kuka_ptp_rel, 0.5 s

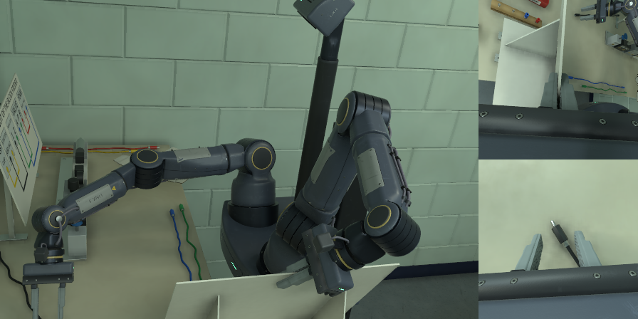R joints -7 93 57 28 130 -63 -59, 662 147 887, 5 56 -83, 100 -9 0, 44. L joints 34 -7 -39 91 31 93 111, 241 489 1202, 56 -43 -71, -3 -87 50, 3. Torso joints 564. Base. Camera 599 1181 1788, -30 -85 -42, -95 29 10

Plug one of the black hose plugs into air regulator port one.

R: PTP_REL {A1 -2.57, A2 3.84, A3 0.82, A4 -6.68, A5 0.33, A6 -0.71, A7 -3.43}
L: PTP_REL {A1 -0.03, A2 0.05, A3 0.05, A4 -0.03, A5 0.01, A6 -0.05, A7 0.08}
L: GRIP(0.3)
